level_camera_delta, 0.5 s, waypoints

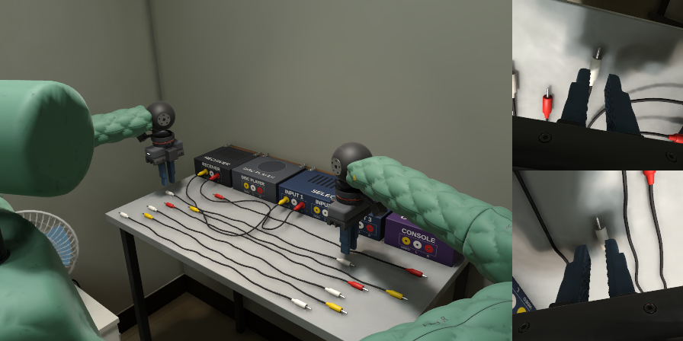R 185 602 928, 0 100 0, -70 0 -72, 17. L -302 602 1340, -1 100 0, 68 1 73, 17. Base. Camera 1431, -2 40 92, 100 5 0

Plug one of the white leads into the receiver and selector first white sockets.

R491535499500494500500 L501536495500500499500 B500500500
